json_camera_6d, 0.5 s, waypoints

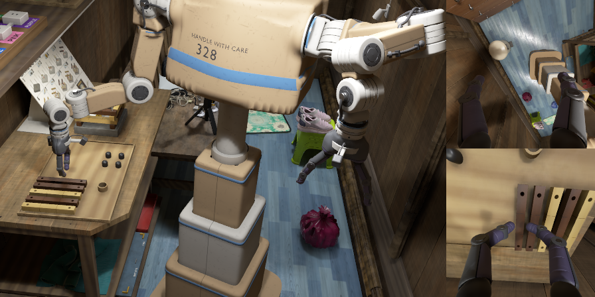R -544 74 1636, -7 82 57, 0 57 -82, 19, tips 0 -18 146, 0 17 147. L 241 88 1032, -7 81 58, -91 -29 29, 126, tips 0 75 146, 0 -74 147. Base. Camera 1113, 7 -82 -57
{"right": {"position": [-0.544, 0.074, 1.636], "rotation": [0.997, 0.059, 0.046, 0.004, 0.572, -0.820], "gripper": 0.019, "thumb": [0.000, -0.018, 0.146], "index": [0.000, 0.017, 0.147]}, "left": {"position": [0.241, 0.088, 1.032], "rotation": [-0.406, 0.502, -0.763, -0.911, -0.290, 0.293], "gripper": 0.126, "thumb": [0.000, 0.075, 0.146], "index": [0.000, -0.074, 0.147]}, "base": [0.000, 0.000, 0.000]}

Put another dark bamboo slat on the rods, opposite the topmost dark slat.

{"right": {"position": [-0.546, 0.101, 1.660], "rotation": [0.997, 0.074, 0.024, -0.022, 0.571, -0.820], "gripper": 0.019, "thumb": [0.000, -0.019, 0.146], "index": [0.000, 0.018, 0.147]}, "left": {"position": [0.241, 0.088, 1.032], "rotation": [-0.406, 0.502, -0.763, -0.911, -0.291, 0.293], "gripper": 0.126, "thumb": [0.000, 0.075, 0.146], "index": [0.000, -0.074, 0.147]}, "base": [0.000, 0.000, 0.000]}
